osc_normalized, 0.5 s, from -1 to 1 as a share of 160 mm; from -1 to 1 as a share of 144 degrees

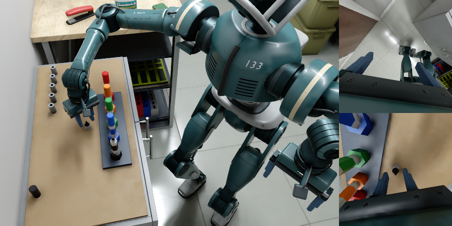R 448 -354 56, 0 0 -100, 100 -10 0, 37. L 298 320 276, 0 0 -100, 0 -100 0, 110. Base. Camera 751 322 939, -48 -43 -77, -70 71 4

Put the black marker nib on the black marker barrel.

[-0.001, -0.001, -0.150, 0.000, 0.000, 0.000, 0.33, 0.000, 0.000, 0.000, 0.000, 0.000, 0.000, -1.00, 0.000, 0.000, 0.000]
